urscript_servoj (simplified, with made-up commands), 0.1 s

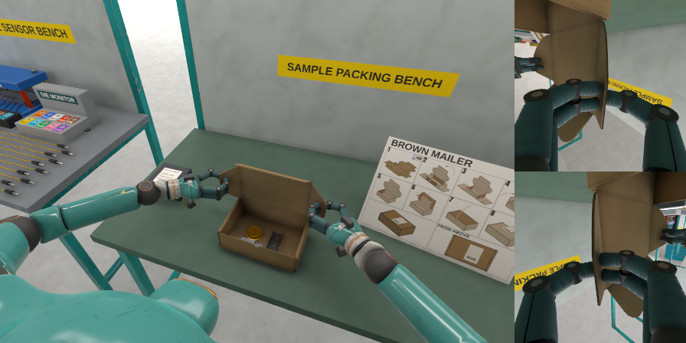R joints 43 61 -50 99 21 6 -47, 578 -139 165, 67 73 -12, -74 68 1, 0, tips 0 -9 129, 12 6 129, -12 7 131. L joints 37 55 -38 97 -44 12 12, 578 141 165, 65 -75 -12, 76 65 0, 0, tips 0 9 129, 12 -6 129, -12 -7 131. Torso joints 475. Base. Camera 22 -185 752, 70 29 -65, 37 -93 -1
right: servoj([0.7578, 1.0646, -0.8808, 1.7325, 0.3710, 0.1061, -0.8152])
right: rq_move(255)
right: set_thumb([0.000, -0.009, 0.129])
right: set_index([0.012, 0.006, 0.129])
right: set_middle([-0.012, 0.007, 0.131])
left: servoj([0.6458, 0.9668, -0.6670, 1.6955, -0.7602, 0.2112, 0.2053])
left: rq_move(255)
left: set_thumb([0.000, 0.009, 0.129])
left: set_index([0.012, -0.006, 0.129])
left: set_middle([-0.012, -0.007, 0.131])
set_torso([0.475])
set_base([0.000, 0.000, 0.0000])

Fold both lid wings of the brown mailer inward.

right: servoj([0.5326, 0.8718, -0.5908, 1.8518, 0.2864, -0.1602, -0.9356])
right: set_thumb([0.000, 0.004, 0.118])
right: set_index([0.012, -0.005, 0.124])
right: set_middle([-0.012, -0.006, 0.122])
left: servoj([0.6713, 1.0169, -0.8115, 1.8382, -0.7565, -0.1465, 0.2434])
left: set_thumb([0.000, -0.004, 0.119])
left: set_index([0.012, 0.006, 0.122])
left: set_middle([-0.012, 0.007, 0.121])
set_base([0.000, 0.000, -0.0001])
